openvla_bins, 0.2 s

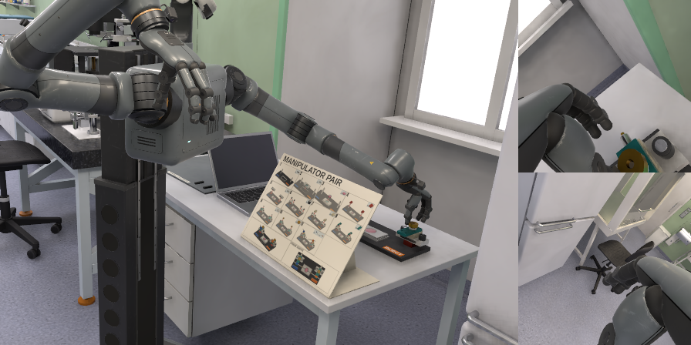R -135 -112 912, -7 95 31, 81 23 -53, 96, tips 17 -13 122, 29 106 123, 6 107 125, -18 107 121. L 502 148 1668, -7 95 31, -82 12 -56, 46, tips 14 -12 124, 26 -75 125, 6 -75 125, -13 -40 66. Base. Camera 715, 7 -95 -31

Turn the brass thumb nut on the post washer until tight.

128 128 128 128 128 128 255 128 128 128 128 128 128 128 128 128 128 128 128 136 127 134 128 128 128 101 128 126 128 128 128 128 128 128 128 128 128 128 128 128 128
